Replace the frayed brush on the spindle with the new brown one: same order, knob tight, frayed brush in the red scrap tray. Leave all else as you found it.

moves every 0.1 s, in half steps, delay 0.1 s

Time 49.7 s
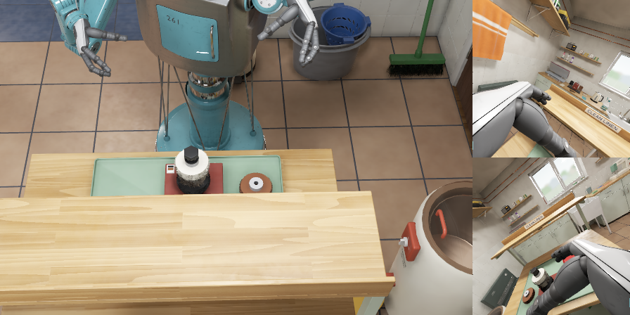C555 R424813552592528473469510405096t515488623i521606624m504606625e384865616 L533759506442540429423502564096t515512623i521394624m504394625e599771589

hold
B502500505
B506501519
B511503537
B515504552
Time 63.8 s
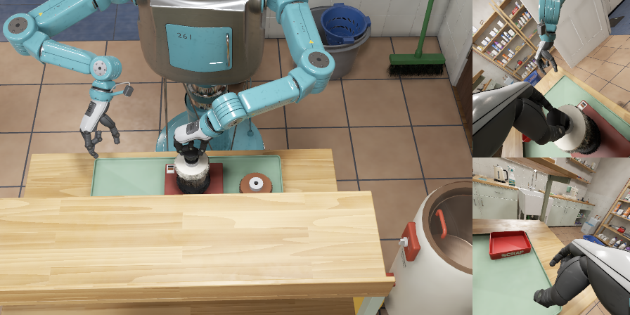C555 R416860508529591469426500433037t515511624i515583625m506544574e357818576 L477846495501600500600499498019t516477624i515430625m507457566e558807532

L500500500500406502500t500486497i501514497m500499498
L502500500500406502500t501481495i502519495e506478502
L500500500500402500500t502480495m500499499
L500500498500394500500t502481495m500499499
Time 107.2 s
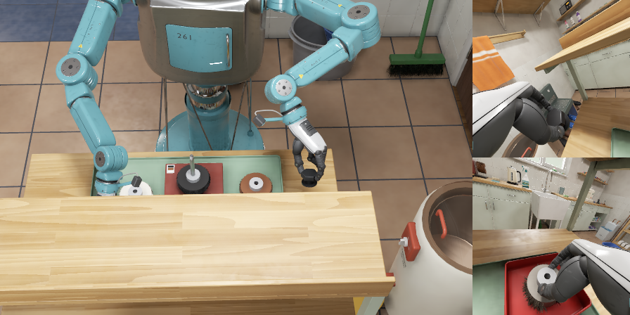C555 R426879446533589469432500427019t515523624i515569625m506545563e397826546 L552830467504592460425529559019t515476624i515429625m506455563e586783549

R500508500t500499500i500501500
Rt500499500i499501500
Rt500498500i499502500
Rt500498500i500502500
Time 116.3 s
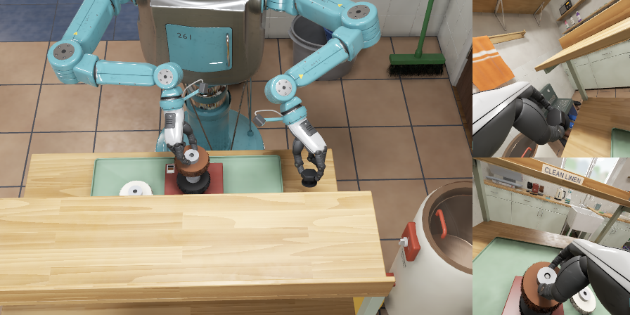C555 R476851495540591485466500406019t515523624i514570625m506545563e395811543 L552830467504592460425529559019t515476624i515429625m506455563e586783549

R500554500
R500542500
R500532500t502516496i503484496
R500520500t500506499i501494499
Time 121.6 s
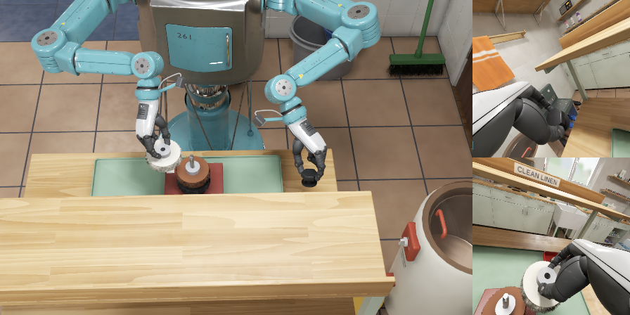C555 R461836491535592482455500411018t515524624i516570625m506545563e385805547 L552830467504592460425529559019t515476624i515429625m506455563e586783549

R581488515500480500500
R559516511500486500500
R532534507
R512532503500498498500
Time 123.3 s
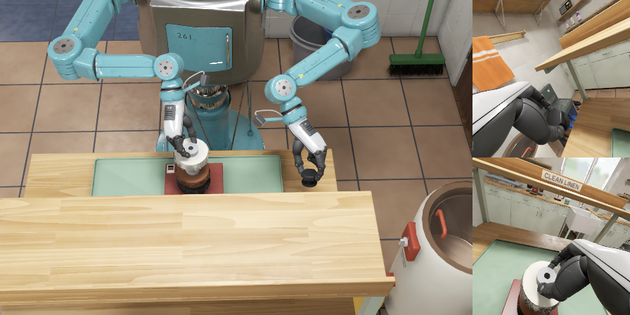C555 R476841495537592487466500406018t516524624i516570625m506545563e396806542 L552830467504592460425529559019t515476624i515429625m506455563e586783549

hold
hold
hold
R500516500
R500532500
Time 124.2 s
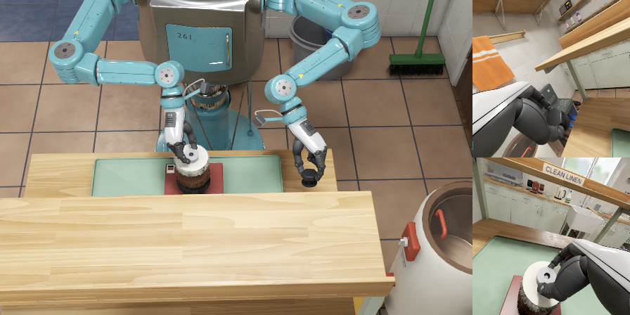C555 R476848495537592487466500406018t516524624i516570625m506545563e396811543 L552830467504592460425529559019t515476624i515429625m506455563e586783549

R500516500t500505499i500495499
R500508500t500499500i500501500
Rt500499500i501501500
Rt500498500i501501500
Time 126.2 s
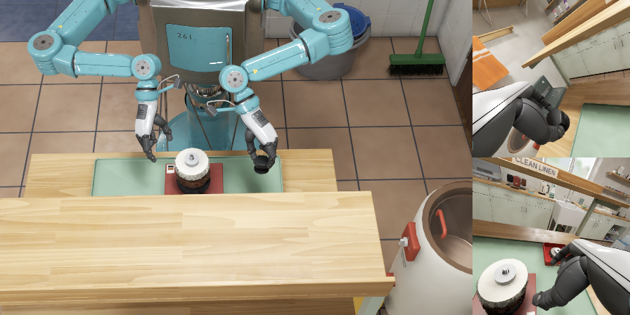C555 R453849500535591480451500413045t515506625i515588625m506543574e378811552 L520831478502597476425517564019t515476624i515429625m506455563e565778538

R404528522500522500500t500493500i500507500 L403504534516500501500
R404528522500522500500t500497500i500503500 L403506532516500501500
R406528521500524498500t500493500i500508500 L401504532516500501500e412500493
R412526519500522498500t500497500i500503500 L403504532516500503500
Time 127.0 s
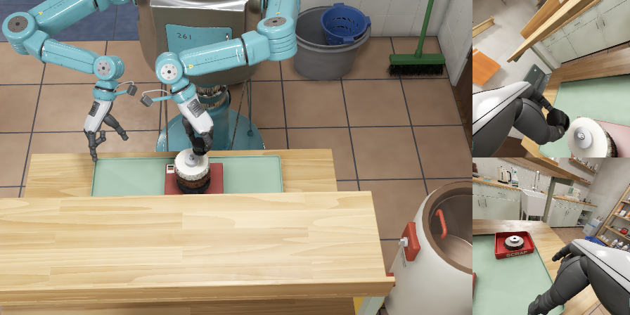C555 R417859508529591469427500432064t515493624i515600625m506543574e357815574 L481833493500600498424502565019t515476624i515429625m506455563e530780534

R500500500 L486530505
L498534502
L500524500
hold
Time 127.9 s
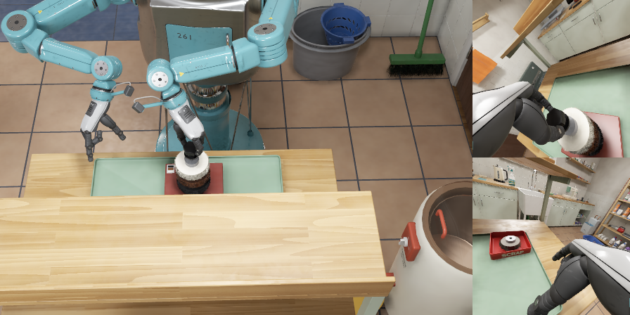C555 R416859508528591469426500433066t515492624i515601625m506543574e357815575 L477841494500600500424500565019t515476624i515429625m506455563e526785533

L500508502
L500510500
L500510498
L500510500e500496502
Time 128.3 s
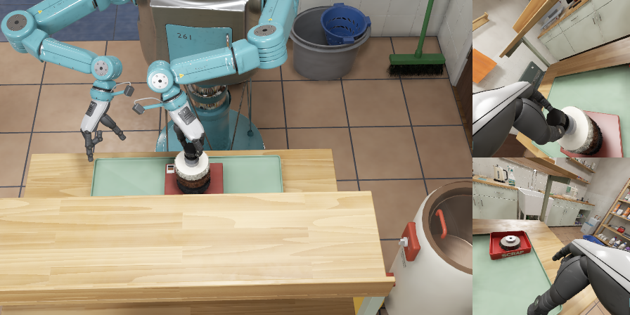C555 R416859508528591469426500433066t515492624i515601625m506543574e357815575 L477843495500600500424500565019t515476624i515429625m506455563e526786533

L500508500e498500500
L500508500e502502500
L500510500
L502508500
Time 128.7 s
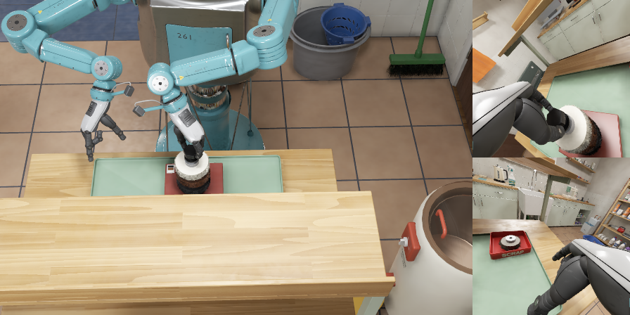C555 R416860508528591469426500433066t515492624i515601625m506543574e357815575 L476845494500600500424500565019t515476624i515429625m506455563e526786533

R500500500 L500500500
hold
hold
hold
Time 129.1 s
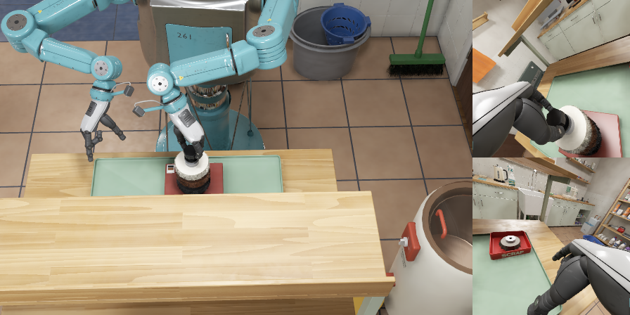C555 R416859508528591469426500433066t515492624i515601625m506543574e357814575 L476845494500600500424500565019t515476624i515429625m506455563e526786533

hold
hold
L502500502500524500500
L502500500502550500500
L502500500502576500500
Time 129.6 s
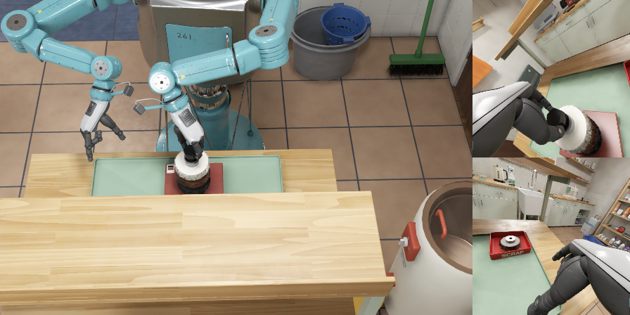C555 R416859508528591469426500433066t515492624i515601625m506543574e357814575 L477845494500600500432500574019t515476624i515429625m506455563e527786533

L500500500500594500500e586484499
L500500500500604500500
L502500500500606500500
L502502500502608500500e594514508
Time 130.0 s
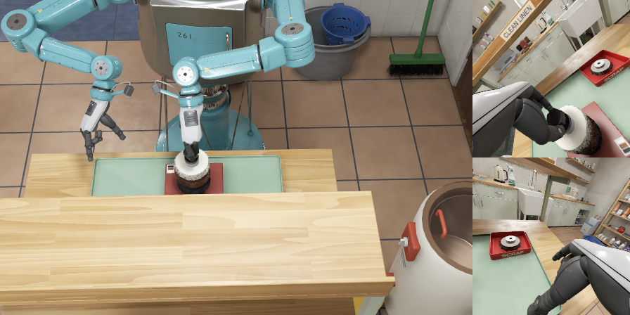C555 R416859508528591469426500433066t515492624i515601625m506543574e357814575 L477845495501600500493500600019t515476624i514429625m506455563e543783532

L502502500502608500500
L502500500502602502500
L502500500500596502500
L500500500500592502500
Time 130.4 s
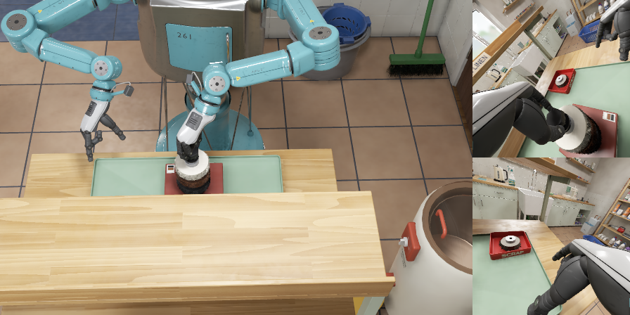C555 R416859508528591469426500433066t515492624i515601625m506543574e357814575 L477845495501600500556499583019t515476624i514429625m506455563e560787534

L500500500500588500500
L500500498502588500500e495558492
L500500498500592500500e469576483
L500502500500600500500t500485497i503515497
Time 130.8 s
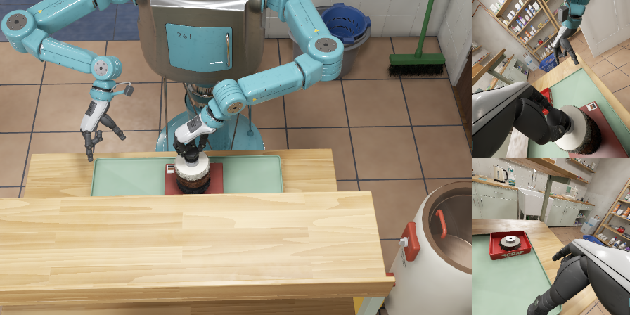C555 R416859508528591469426500433066t515492624i515601625m506543574e357814575 L477845495500600500597500525019t516476624i514429625m506455563e564797534

L500502500500604500500t500496499i501504499
L500502500500602500500t500501500i500499500
L500502500500586500500t500501500i499499500
L500500502498558500500t500502500i500498500
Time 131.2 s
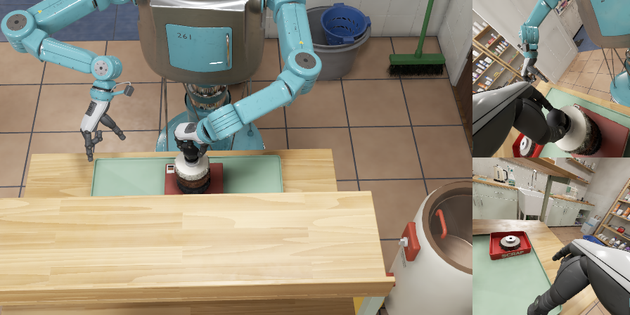C555 R416859508528591469426500433066t515492624i515601625m506543574e357814575 L477845495499600500589501455022t516478624i515427625m506455563e549806530

L500500500498508498500i500498500
L500500498498458498500t499506500i500494500m500501502e550498502
L502500498498418498500t499506500m500501506
L502500500498398498500i500496500m500502507
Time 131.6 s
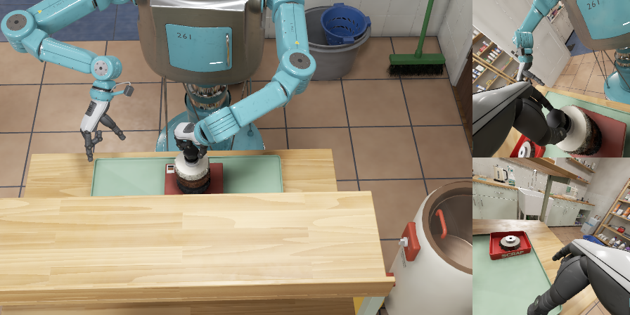C555 R416859508528591469426500433066t515492624i515601625m506543574e357814575 L477845494500600500591500459028t516482624i514423625m506455564e545806530

L500500500500396500500i501499500m500501507e587478519
L498500500500400502500m500500506
L500500500500404502500
L500498502500406502500
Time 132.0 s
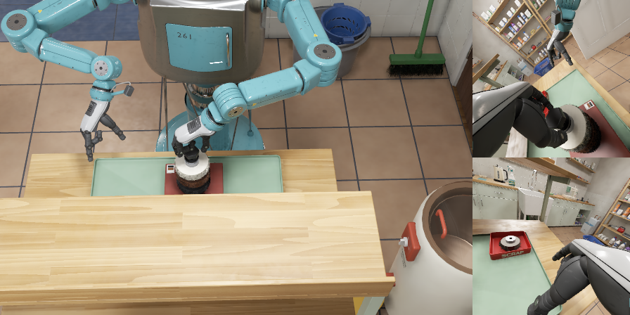C555 R416859508528591469426500433066t515492624i515601625m506543574e357814575 L477845494502600500597499523032t515486624i515421625m506457572e562801533

L500498502500406502500t500499500m500500501
L498500500500402502500
L498500498500396502500
L498500498500390502500
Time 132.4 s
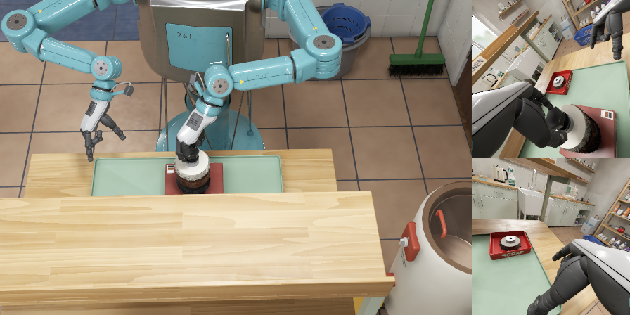C555 R416859508528591469426500433066t515492624i515601625m506543574e357814575 L477845495501600500553499585031t515485624i515421625m506457574e562794533

L498498498500386500500
L500500500500384500500
L500500500500384500500e396494496
L500502502500384498500e387490503
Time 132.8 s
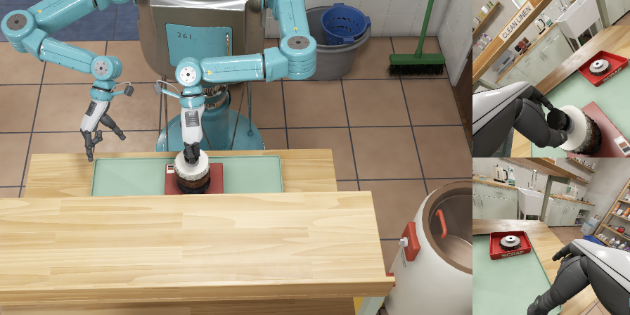C555 R416859508528591469426500433066t515492624i515601625m506543574e357814575 L477845494500600500485500599031t515485624i515421625m506457574e546792531

L500500502500388498500t500497500i500503500e391476513
L500500502500406500500t500495500i500508500e411484515
L500496500500434500500i500505500
L500500500500486500500t500496500i500505500
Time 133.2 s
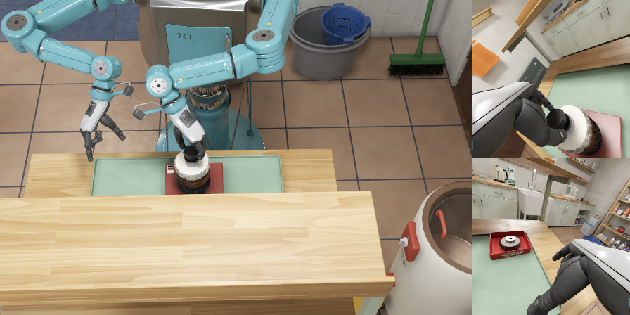C555 R416859508528591469426500433066t515492624i515601625m506543574e357814575 L477845495500600500417500555026t515482624i515426625m506457574e525789533

L500502500500536500500t500496500i500504500
L500500500500578500500i500501500
L500500500500604500500i501504499e589478493
L500500500500614500500t500489498i502512497m500500498
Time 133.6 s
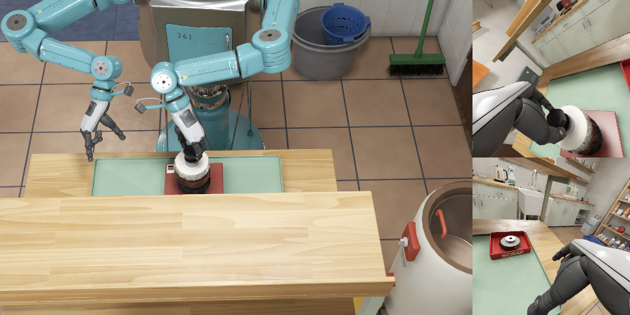C555 R416859508528591469426500433066t515492624i515601625m506543574e357814575 L477845494500600500438500579023t516479624i515427626m506457574e529788532

L500500500502614500500t501481496i503520495m500500497e606492503
L500500502502614500500t501478494i503522494m500500497
L500500502500614500500i502522494m500500497e597510512
L500500502500610502500i502523494m500500497
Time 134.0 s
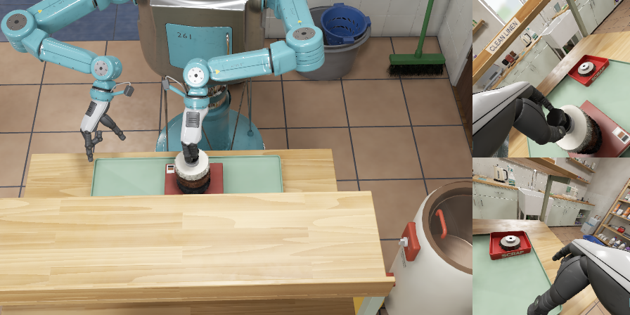C555 R416859508528591469426500433066t515492624i515601625m506543574e357814575 L477845494501600500517500599020t516477624i516429625m506456571e550786532

L500500502502604500500m500500497e559518511
L500500500502596500500m500500497
L500500500502592500500
L500500500502590502500m500500497
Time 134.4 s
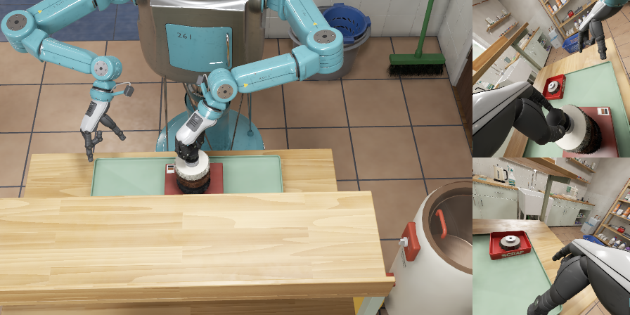C555 R416859508528591469426500433066t515492624i515601625m506543574e357814575 L477845495501600500578499562020t516477624i515429625m507456567e563790534

L500500500500590500500
L500500500500592500500t501481495i503522494m500500497e463572485
L500500500500598500500t500491498i501511498m500500499
L502500500500606500500t500499500i500499500m500500502
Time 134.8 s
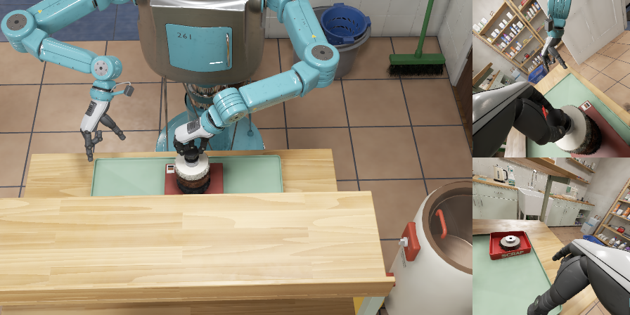C555 R416859508528591469426500433066t515492624i515601625m506543574e357814575 L477845494500600500600500501020t516477624i515429625m507456564e561802532

L502500502498600500500t500501500
L500500502498582500500t500501500i501499500
L500500500498536498500t500502500i501499500
L500500498498484498500t500502500i501497500
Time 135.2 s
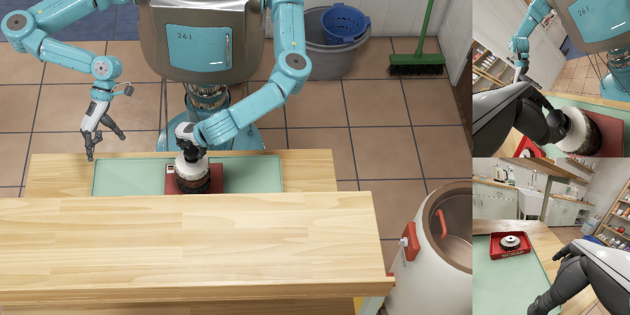C555 R416859508528591469426500433066t515492624i515601625m506543574e357814575 L477845495499600500583501445023t516480624i514426626m507456566e542806530

L502502498498438498500t499505500i500494500m500500503
L502502498500406498500t499505500i500495500m500500505
L502500500500394500500m500500506e599488518
L500498502500396502500t499501500
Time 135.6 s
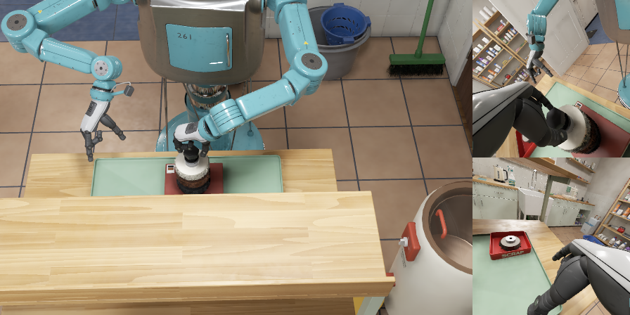C555 R416859508528591469426500433066t515492624i515601625m506543574e357814575 L477845494501600500599499487031t516485624i515421626m507457570e553807531

L500498502500402502500m500500503
L500500500500406502500
L500500500500408502500
L498500500500404502500
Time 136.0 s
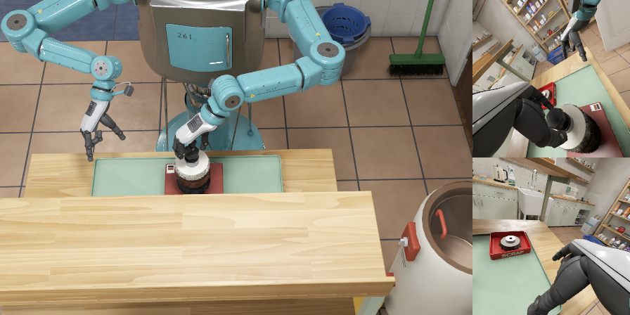C555 R416859508528591469426500433066t515492624i515601625m506543574e357814575 L477845495501600500584499554032t515485624i515421626m507457574e564801534

L498500500500398500500
L498500498500392500500
L498498498500388502500
L500498498500386500500
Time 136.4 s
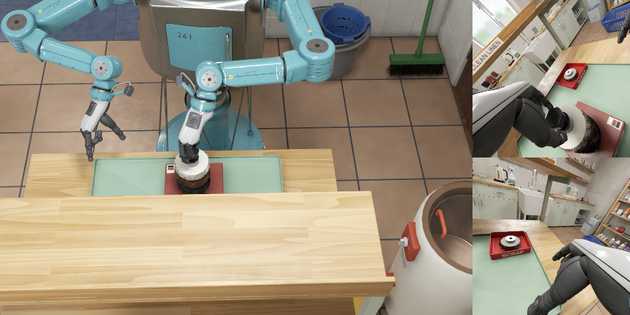C555 R416859508528591469426500433066t515492624i515601625m506543574e357814575 L477845495501600500526499597032t515485624i515421626m507457574e558796532

L500500500500384500500
L500502502500384498500e392484499
L500502502500384498500e389454513
L500498500500396498500t500495500i500506500e398456520
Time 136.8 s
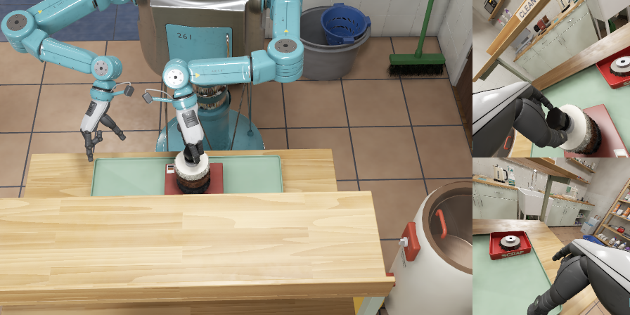C555 R416859508528591469426500433066t515492624i515601625m506543574e357814575 L477845495500600501447499585032t515485624i515421626m507457574e538794530

L500496500500416500500i500510500
L500500500500446500500t500495500i500506500
L500502500500476500500t500496500i500506500
Lt500496500i500501500
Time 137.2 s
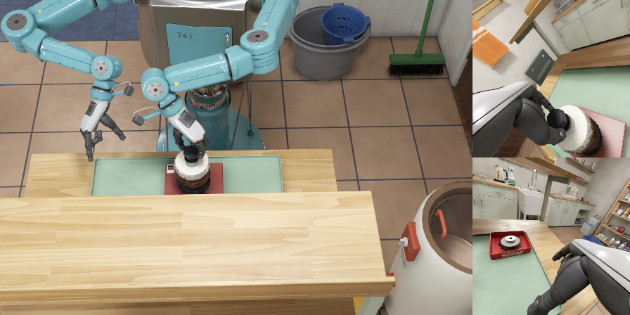C555 R416859508528591469426500433066t515492624i515601625m506543574e357814575 L477845494500600500411500546024t515481624i515428626m507457574e522790533

Lt501496499i501506499
Lt501488497i502514496m500500497
L500500500500504500500t502481495i503522493
L500500500500524500500t501479495i502523493m500500497
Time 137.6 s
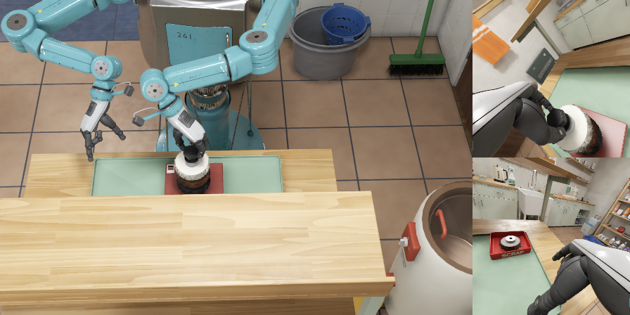C555 R416859508528591469426500433066t515492624i515601625m506543574e357814575 L477845495500600500411500546021t515479624i516430625m507457572e521791533

L498500500500550500500t501479495m500500497
L498500500500580500500i503522494m500500497e567474493
L500500500500602500500m500500497
L500500502500614500500m500500497
